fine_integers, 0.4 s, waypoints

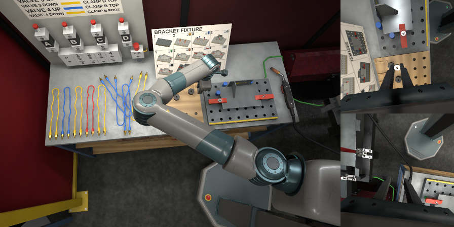R 486 -182 161, 0 0 -100, -34 94 0, 46. L 452 475 128, 0 1 -100, -94 -33 0, 21. Base. Camera -40 532 1199, 29 6 -96, 24 -97 2
48625,-18204,16064,-5446,30924,-60,4614,45159,47468,12768,-25627,18120,74,2089,0,0,0

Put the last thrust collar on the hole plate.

48615,-18194,16070,-5447,30921,-51,4614,48785,30701,12808,-25660,18158,30,45,0,14,-1
